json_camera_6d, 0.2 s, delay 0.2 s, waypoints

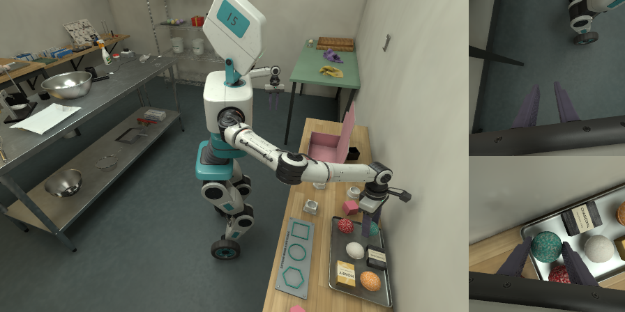R 520 277 883, 18 85 49, -77 43 -48, 61. L 279 -342 1653, 2 88 48, -100 3 0, 30. Base. Camera 852, -3 -76 -65
{"right": {"position": [0.520, 0.277, 0.883], "rotation": [0.617, 0.286, -0.733, -0.766, 0.434, -0.475], "gripper": 0.061}, "left": {"position": [0.279, -0.342, 1.653], "rotation": [0.011, 0.477, -0.879, -1.000, 0.025, 0.001], "gripper": 0.030}, "base": [0.000, 0.000, 0.000]}

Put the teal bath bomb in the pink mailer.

{"right": {"position": [0.498, 0.198, 0.868], "rotation": [0.617, 0.286, -0.733, -0.766, 0.433, -0.475], "gripper": 0.055}, "left": {"position": [0.279, -0.341, 1.653], "rotation": [0.021, 0.480, -0.877, -0.999, 0.034, -0.006], "gripper": 0.030}, "base": [0.000, 0.000, 0.000]}
